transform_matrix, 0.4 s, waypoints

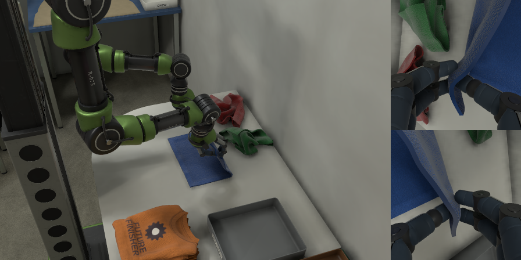R 466 -103 125, 54 7 -84, 84 -16 52, 0, tips 0 -8 142, 12 7 144, -12 7 144. L 462 103 125, 54 -7 -84, -84 -16 -52, 0, tips 0 4 140, 12 -6 144, -12 -6 144. Base. Camera 61 -1103 1152, 23 72 -65, 95 -30 0
right matrix: 0.096 0.837 0.538 0.466 0.985 -0.159 0.071 -0.103 0.145 0.523 -0.840 0.125; gripper: 0.000; thumb: 0.000 -0.008 0.142; index: 0.012 0.007 0.144; middle: -0.012 0.007 0.144
left matrix: 0.098 -0.838 0.536 0.462 -0.984 -0.163 -0.075 0.103 0.150 -0.520 -0.841 0.125; gripper: 0.000; thumb: 0.000 0.004 0.140; index: 0.012 -0.006 0.144; middle: -0.012 -0.006 0.144
base: 0.000 0.000 0.000

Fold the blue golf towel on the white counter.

right matrix: 0.093 0.811 0.578 0.433 0.985 -0.159 0.065 -0.105 0.145 0.563 -0.814 0.110; thumb: 0.000 0.014 0.128; index: 0.012 -0.011 0.135; middle: -0.012 -0.011 0.135
left matrix: 0.090 -0.809 0.580 0.427 -0.985 -0.158 -0.068 0.101 0.147 -0.565 -0.812 0.111; thumb: 0.000 -0.015 0.128; index: 0.012 0.011 0.135; middle: -0.012 0.011 0.135
